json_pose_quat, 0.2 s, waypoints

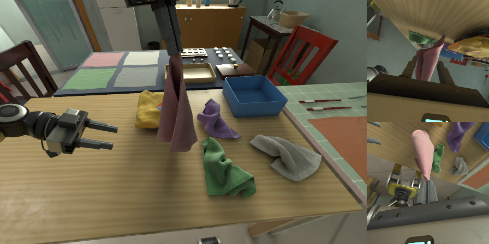R 418 -21 1131, -26 -21 -94, 63 -78 0, 2. L 397 168 909, -1 -92 -40, 100 -1 -1, 49. Base. Head -6 46. Camera 120 -8 1233, 69 -7 -72, -10 -99 0
{"right": {"position": [0.418, -0.021, 1.131], "rotation": [0.057, 0.929, 0.328, -0.161], "gripper": 0.002}, "left": {"position": [0.397, 0.168, 0.909], "rotation": [0.383, 0.591, 0.592, -0.393], "gripper": 0.049}, "base": [0.000, 0.000, 0.000], "head": [-0.101, 0.798]}

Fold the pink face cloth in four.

{"right": {"rotation": [0.058, 0.930, 0.326, -0.161], "gripper": 0.000}, "left": {"position": [0.389, 0.152, 0.907], "rotation": [0.398, 0.571, 0.593, -0.405], "gripper": 0.045}}
